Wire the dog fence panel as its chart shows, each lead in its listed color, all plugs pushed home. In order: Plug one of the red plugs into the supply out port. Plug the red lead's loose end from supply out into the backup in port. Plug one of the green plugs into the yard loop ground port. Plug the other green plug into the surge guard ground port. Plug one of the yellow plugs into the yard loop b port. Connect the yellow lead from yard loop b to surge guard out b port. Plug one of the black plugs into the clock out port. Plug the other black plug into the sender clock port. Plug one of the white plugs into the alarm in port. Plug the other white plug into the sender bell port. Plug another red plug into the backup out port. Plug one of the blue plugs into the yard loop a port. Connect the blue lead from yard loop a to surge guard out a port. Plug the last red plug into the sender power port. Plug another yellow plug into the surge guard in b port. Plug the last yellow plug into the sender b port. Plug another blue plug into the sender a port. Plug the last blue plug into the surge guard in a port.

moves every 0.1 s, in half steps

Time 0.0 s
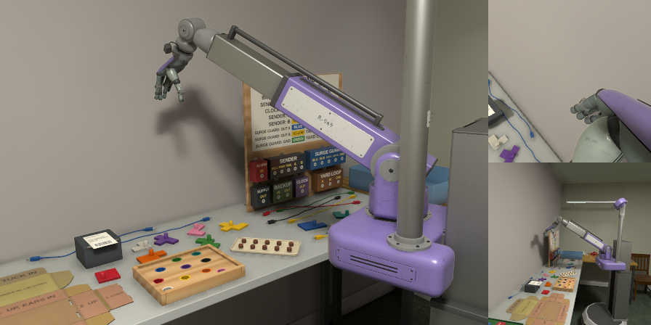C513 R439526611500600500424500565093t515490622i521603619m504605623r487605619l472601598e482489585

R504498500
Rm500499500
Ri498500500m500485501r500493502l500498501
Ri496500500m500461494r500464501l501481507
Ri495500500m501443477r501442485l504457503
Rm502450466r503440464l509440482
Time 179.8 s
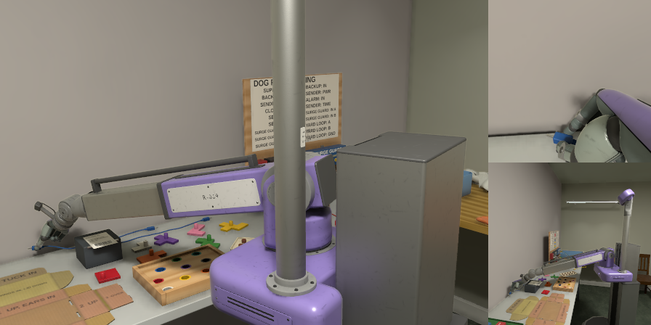C513 R328641592441579482474502596000t516538622i516562622m507533573r492529567l483531559e389598562

R548394524
R552394526r499501498
R556396531
R558398535r500500497
R561402539m500500499l501500500
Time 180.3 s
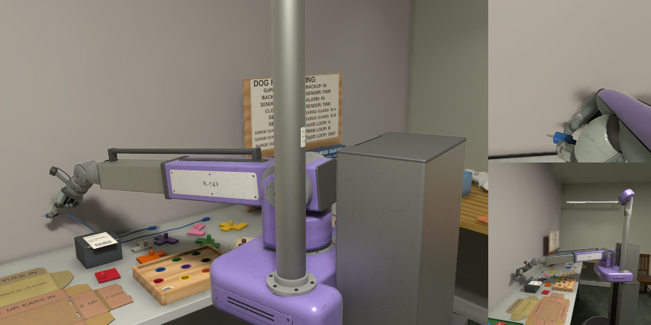C513 R340615599441579482474502596000t516538622i516562622m507533573r492529566l483531559e401575568

R562404540
R566406542
R566408542i501493499
R567410545i500494499
R568410546
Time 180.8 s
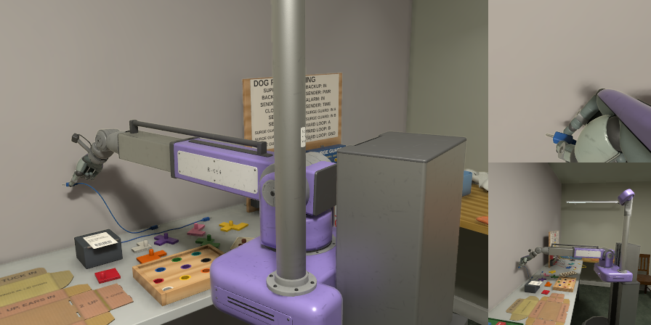C513 R356592609441579482474502596000t516538622i516561622m507533572r492529565l483531558e415556576

R567408545i501494499
R567408545
R567408545500502500500t502508497i501493499
R566408542500504500500
R565406539500510500500i500494499
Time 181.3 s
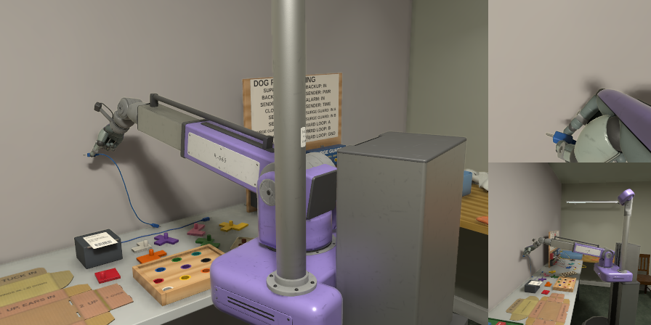C513 R372570620441579483475502597000t517538622i516561622m507533572r492529565l483531558e429536585

R565404539500516500500t500508497
R562404537500522500500t500509496i501493498
R562404537500526500500t500511496i501491498m500500499
R561402534500528500500t501512495i502488497m500500498r499500498l500500499
R562402533500528500500t501512495i502486496
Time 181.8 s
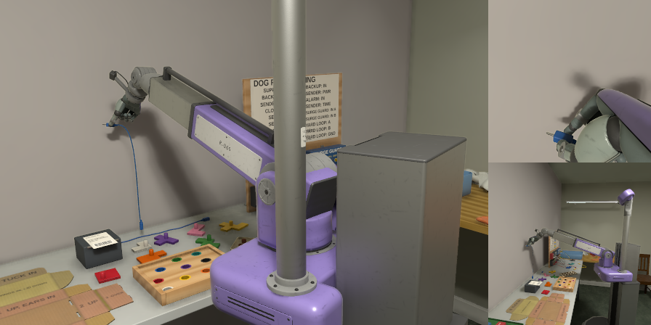C513 R387546630439579494493503600000t517539621i516562622m507533571r492529565l483531558e439516588

R568406531500528500500t502514495i503484496
R573412530500528500500t502515494
R584422527500528500500
R594432526500528500500
R603446522500528500500
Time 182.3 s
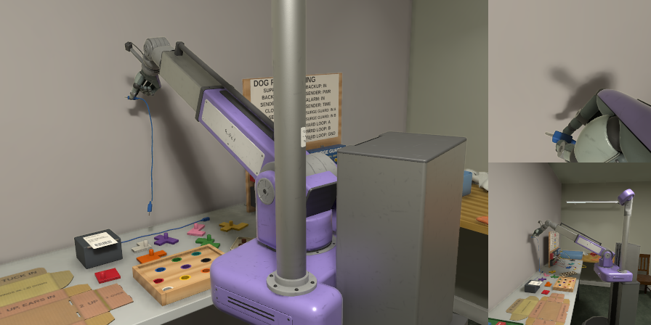C513 R407525638439579508517503598000t517538622i517561622m507533570r492529564l482531557e449498588

R610458519500528500500
R614472517501528498500
R616480513501528498500
R618492510500528500500
R619500508500528500500
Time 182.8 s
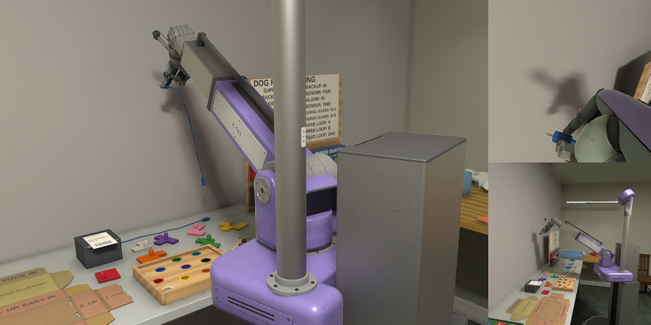C513 R435518643442578523541503591000t517538622i517561622m507533570r492529564l482531557e466493586

R620504506498528499500
R619506504498528499500
R618508501501528498500
R618510498501528498500
R618510498500528500500
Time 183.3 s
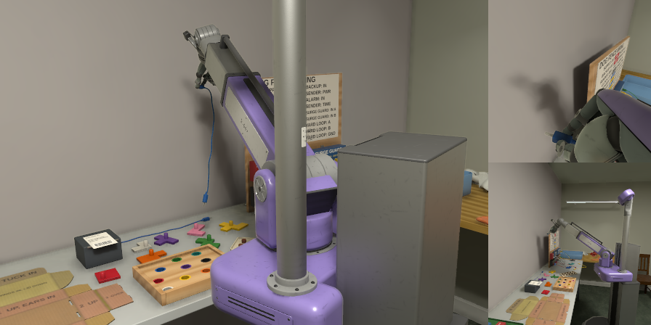C513 R464520644449578536561503579000t517538622i517561622m507533570r492529564l482531557e484495583

R619512497498528499500
R618514494499528497500
R616514493499526497500
R607512492500522500500
R597512493500518500500
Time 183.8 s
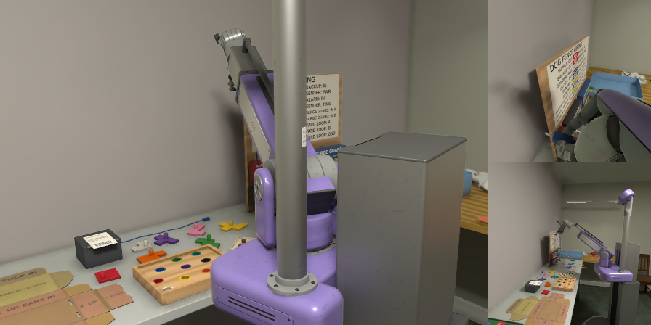C513 R493523644458578546577503564000t517538622i517561622m507533570r492529564l482531557e501498580

R580512492500512500500
R560510494t503516493
R533504496
R513500498499502497500t502511496i500491498m500500499r500500498
Rt500507498i499495499r500500499
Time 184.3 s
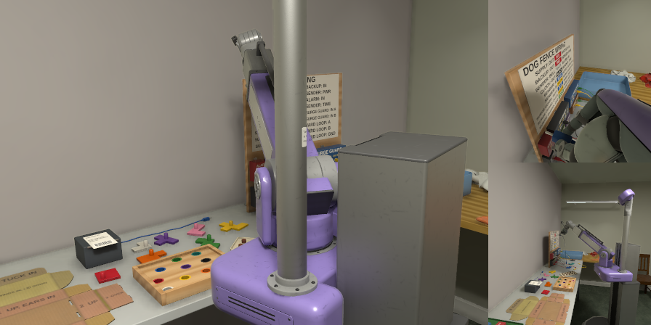C513 R506525642461579548580503559000t518538622i517561622m507533570r492529564l482531557e510500579

Rt500507497m500500501l501500501
Rt500508497i500496499m500500502r500501500l501500502
hold
hold
R498500499t500506498i501493499m500500501
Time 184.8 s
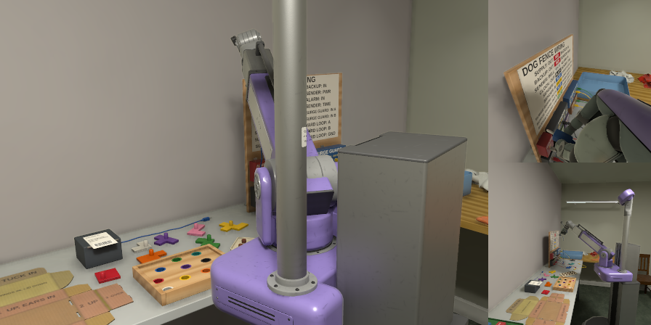C513 R506525642462579548581503559000t518539622i516562622m507533572r492529565l483531558e509500579

hold
hold
hold
hold
hold
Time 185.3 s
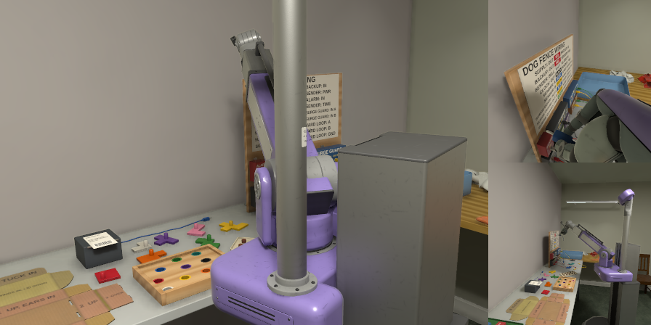C513 R506525642462579548581503559000t518538622i516562622m507533572r492529565l483531558e509500579

hold
B498497500
B496491500
Rt499507498l501500502 B493485500
B490480500
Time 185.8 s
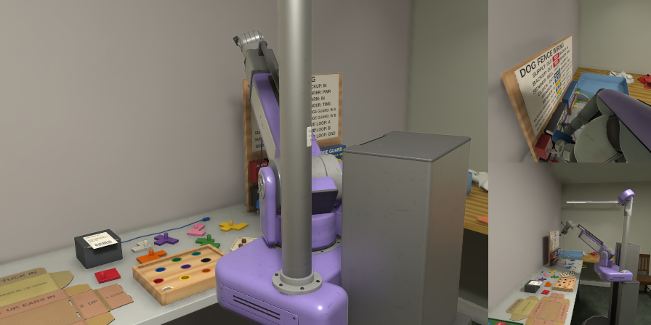C513 R509525644462579548581503559000t518538622i516561622m507533572r492529565l483531558e513500580

B487475500
B484470501
B482465501
B480460500
B478456500
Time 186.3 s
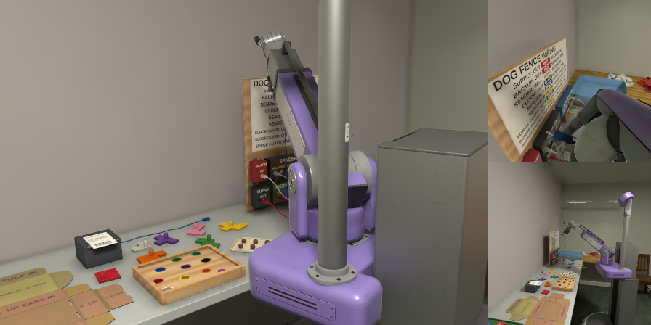C513 R527525652462579548581503559000t517538622i516561622m507533572r492529565l483531558e530500588

B476453500
B474450500
B473446501
B472444501
B470442500
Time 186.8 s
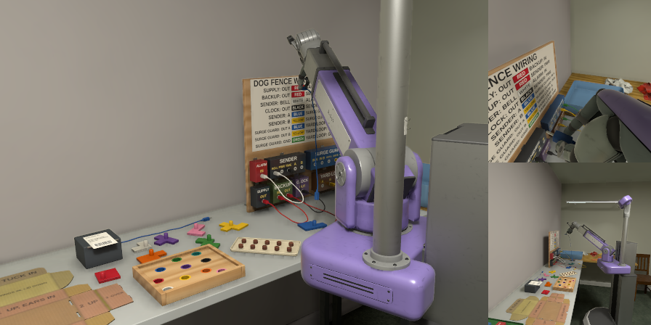C513 R556525665462579548580503559000t517538622i516561622m507533572r492529565l483531558e560500601

B470442500
B470441501
B470441501
B470441500
B470442500
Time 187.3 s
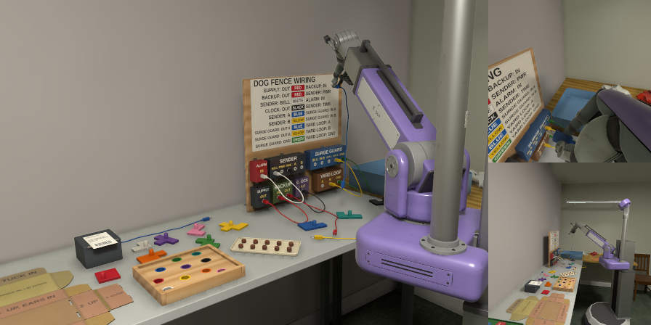C513 R590525679462579548580503559000t517538622i516561622m507533572r492529565l483531558e593500616

B472445501
B473446501
B474448500
B475452500
B477455501
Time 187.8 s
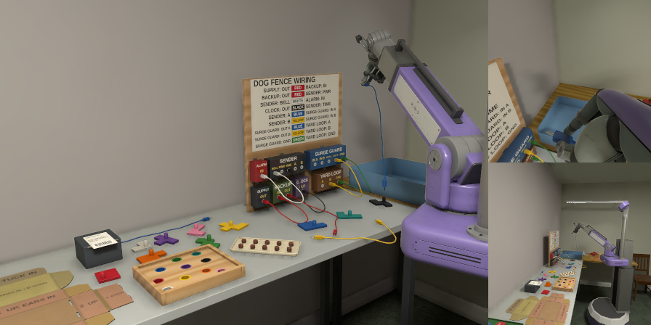C513 R620525693461579548580503560000t517538622i516561622m507533572r492529565l483531558e623500629

B479459501
B482464500
B484468500
B487474500
B489479500
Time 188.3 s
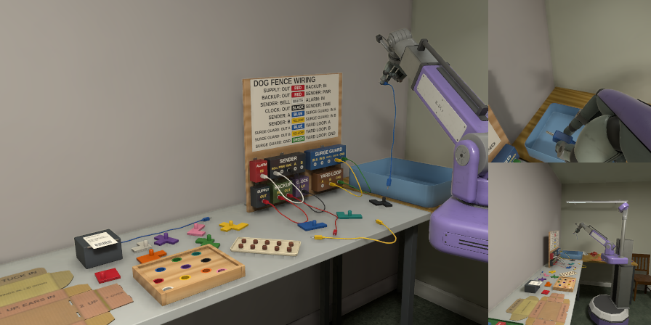C513 R639525702461579548580503560000t517538622i516561622m507533572r492529565l483531558e642500638

B492484500
B494489500
hold
hold
hold
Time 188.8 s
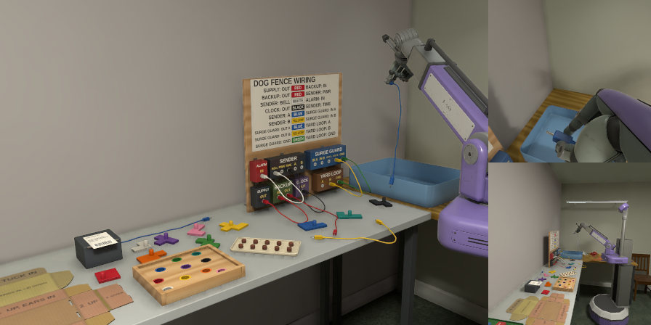C513 R644525704461579548580503560000t517538622i516561622m507533572r492529565l483531558e647500640

hold
hold
hold
hold
hold
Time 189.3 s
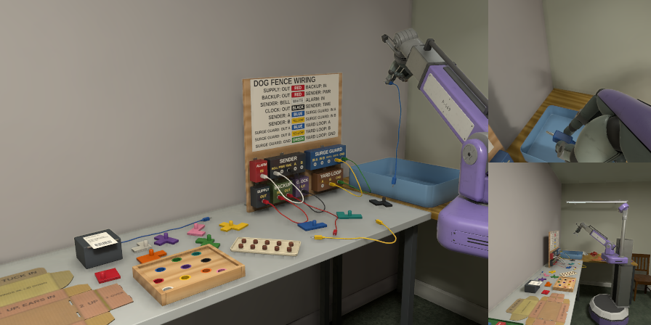C513 R644525704461579548580503560000t517538622i516561622m507533572r492529565l483531558e647500640

hold
hold
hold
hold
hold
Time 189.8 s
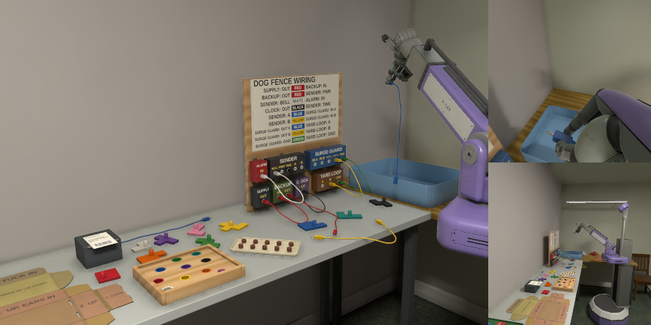C513 R644525704461579548580503560000t517538622i516561622m507533572r492529565l483531558e647500640

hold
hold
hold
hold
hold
